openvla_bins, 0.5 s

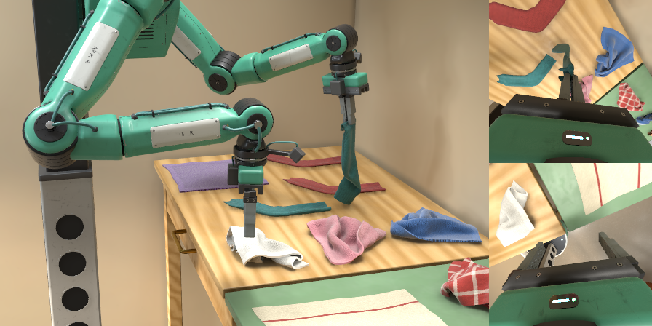R 9 113 1438, -2 95 30, 1 30 -95, 110. L 273 -113 1864, 15 94 30, 74 9 -66, 3. Base. Camera 846, 0 -95 -30

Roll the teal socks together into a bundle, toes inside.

128 128 128 128 128 128 255 65 150 121 128 128 128 8 128 128 128
